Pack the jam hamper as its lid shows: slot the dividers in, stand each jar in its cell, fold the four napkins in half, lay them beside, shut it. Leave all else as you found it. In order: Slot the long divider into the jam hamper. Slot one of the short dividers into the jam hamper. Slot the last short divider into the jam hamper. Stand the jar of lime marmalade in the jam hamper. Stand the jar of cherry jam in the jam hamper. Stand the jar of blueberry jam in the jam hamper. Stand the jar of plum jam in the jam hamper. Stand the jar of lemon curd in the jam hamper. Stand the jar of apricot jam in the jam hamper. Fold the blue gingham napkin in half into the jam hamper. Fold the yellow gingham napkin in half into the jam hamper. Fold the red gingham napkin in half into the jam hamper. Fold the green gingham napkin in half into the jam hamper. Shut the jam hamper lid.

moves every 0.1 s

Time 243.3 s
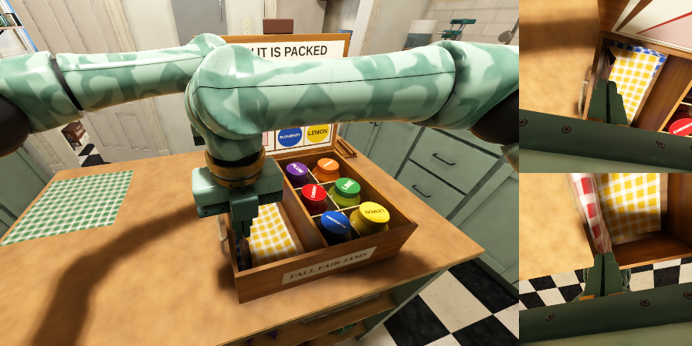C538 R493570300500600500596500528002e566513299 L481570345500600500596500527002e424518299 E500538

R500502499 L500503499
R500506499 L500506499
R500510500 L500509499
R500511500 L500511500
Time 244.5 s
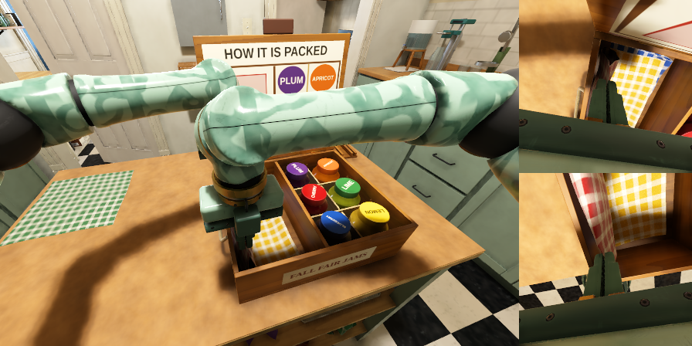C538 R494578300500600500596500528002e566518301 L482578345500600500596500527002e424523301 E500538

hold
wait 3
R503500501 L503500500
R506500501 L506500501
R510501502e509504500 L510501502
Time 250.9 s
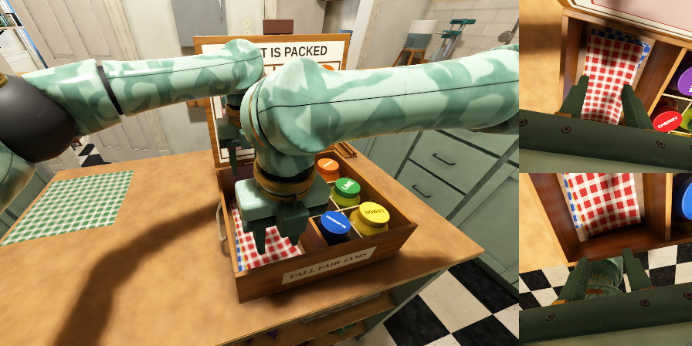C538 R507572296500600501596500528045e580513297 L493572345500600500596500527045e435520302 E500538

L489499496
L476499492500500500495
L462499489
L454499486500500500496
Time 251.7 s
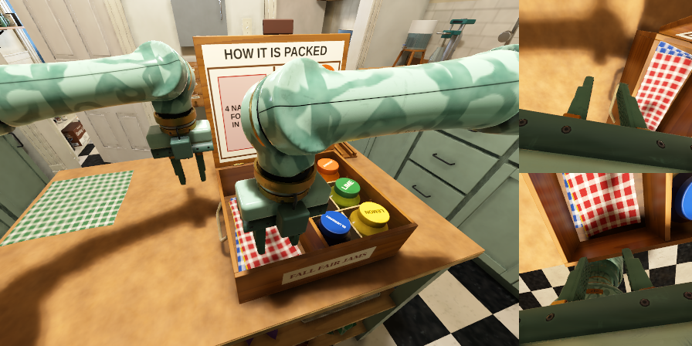C538 R507572296500600500596500528045e580513297 L461572336500600501596500527030e405519293 E500538

L449502487
L450505491
L451511498
L451516504499500501495
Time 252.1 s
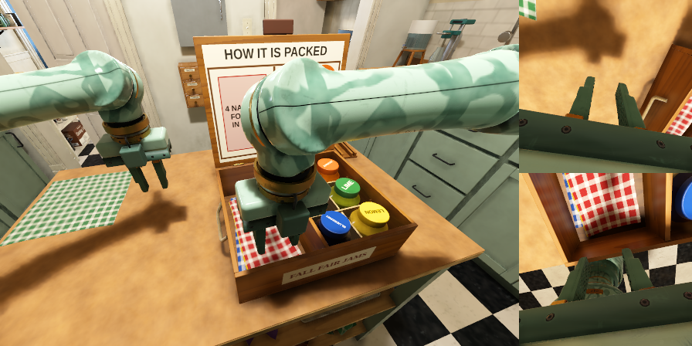C538 R507572296500600501596500528045e580513297 L443574334500600501596499527030e389523283 E500538

L452518507
L452519508
L453519508
L453519508500500500496
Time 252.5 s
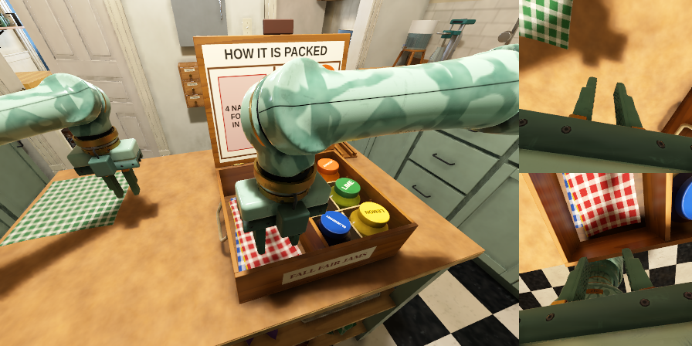C538 R507572296500600501596500528045e580513297 L420583338500600500596500527021e381530277 E500538

L453519508
L453519508
L453519509
L454519509501500501496
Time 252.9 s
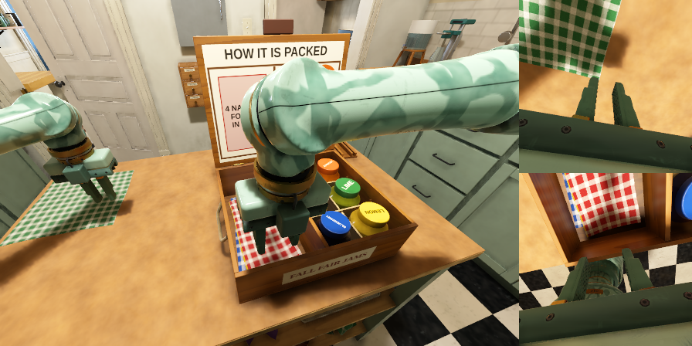C538 R507572296500600501596500528045e580513297 L400592342501600500596499527017e377536273 E500538

L457517508
L462515507
L470512505
L478509504
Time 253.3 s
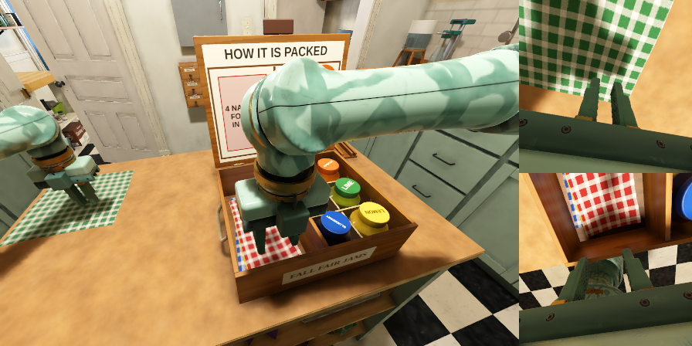C538 R507572296500600501596500528045e580513297 L385598344500600500596500527017e376540272 E500538

L488504503
hold
hold
hold
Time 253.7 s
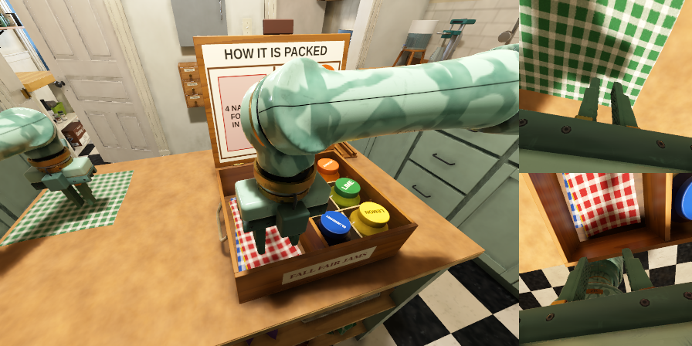C538 R507572296500600501596500528045e580513297 L383599345500600501596500527017e376541272 E500538

L500502500
L500506501
L500510502
L499511502
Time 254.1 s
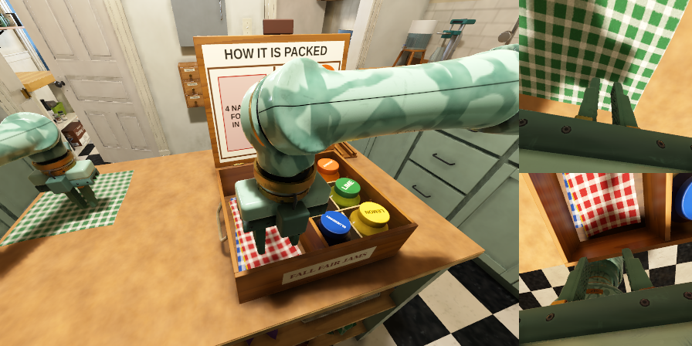C538 R507572296500600501596500528045e580513297 L383602346500600500596500527017e377542273 E500538

L499512502
L499512501
L499510501
L500507501
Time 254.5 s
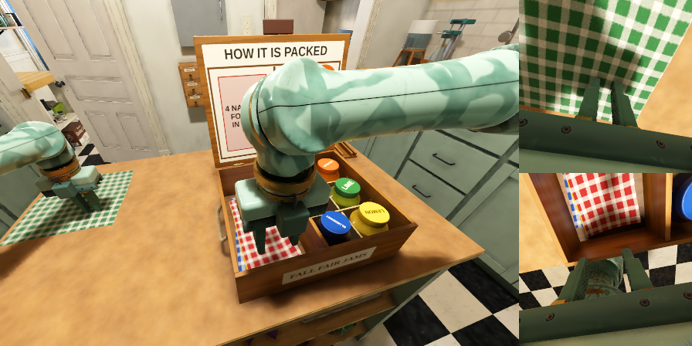C538 R507572296500600501596500528045e580513297 L383606346500600500596500527017e378544274 E500538

hold
L500500500
L500499500
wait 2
L500501499
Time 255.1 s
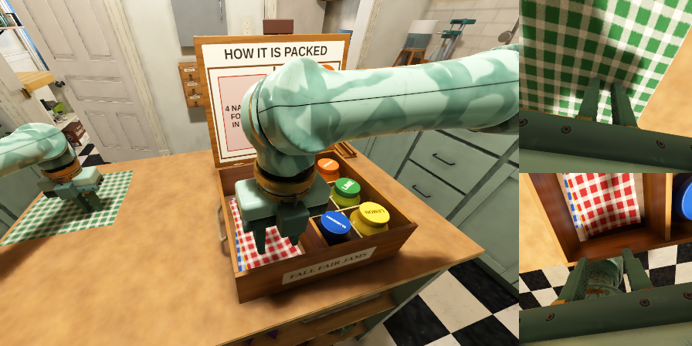C538 R507572296500600501596500528045e580513297 L383608347500600501596500527017e378544274 E500538

hold
L500501499
L500501500499500500497
L500501500499500500496
hold
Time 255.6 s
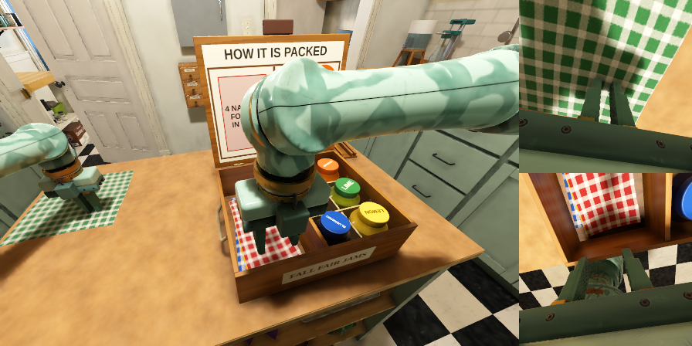C538 R507572296500600501596500528045e579513297 L383608347500600500596500527013e378545274 E500538

L499501499500500501503
hold
L500501499500500500500
hold
hold
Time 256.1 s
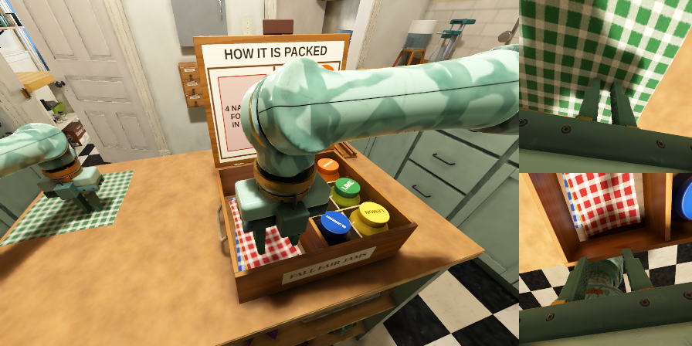C538 R507572296500600501596500528045e580513297 L383608347500600500596500527016e378544274 E500538

L506501496
L512501493
L519501489
L524501487
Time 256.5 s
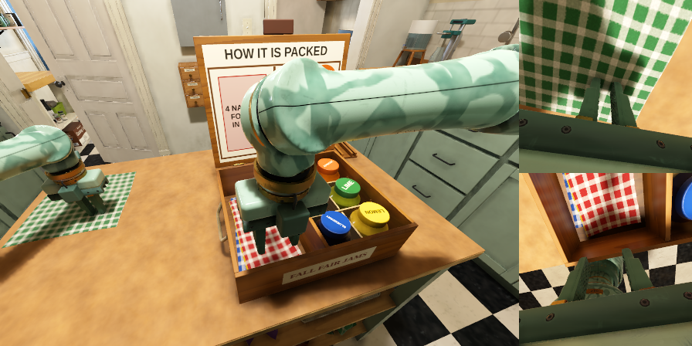C538 R507572296500600500596500528045e580513297 L388608344499600500596500527016e377544272 E500538

L526501485
L526502485
L525502485
L526502485
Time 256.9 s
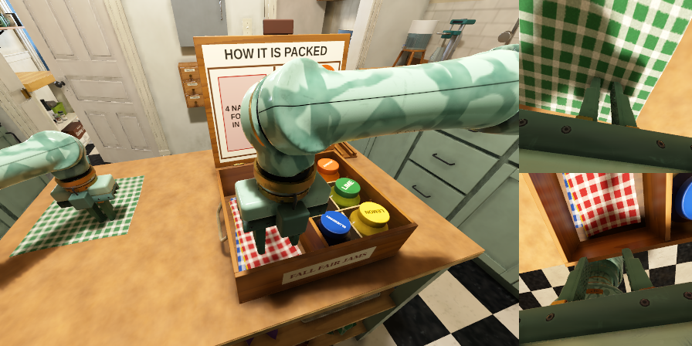C538 R507572296500600500596500528045e580513297 L398608338499600501596500527016e375544270 E500538

L527502485
L527502485
L526502485
L526502485
